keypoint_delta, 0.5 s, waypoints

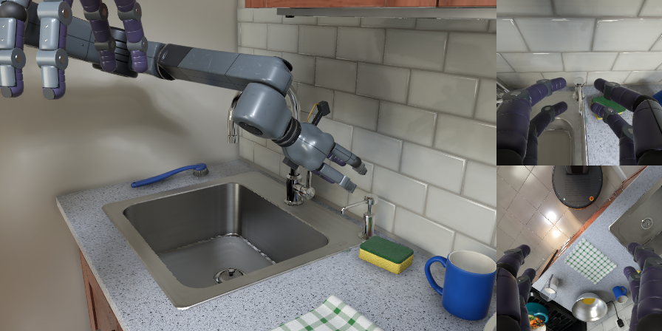R -178 62 499, 0 100 0, 23 0 97, 151, tips 22 -87 176, 22 87 176, -22 87 176, -22 -87 176. L 203 338 902, 70 60 38, 48 -1 -88, 43, tips 22 32 176, 22 -30 176, -22 -29 176, -22 29 176. Camera 1423, 0 33 94, 100 1 0

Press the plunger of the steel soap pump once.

R501501500 L461498478518501467480501534t500519500i500480500m500479500r500521500
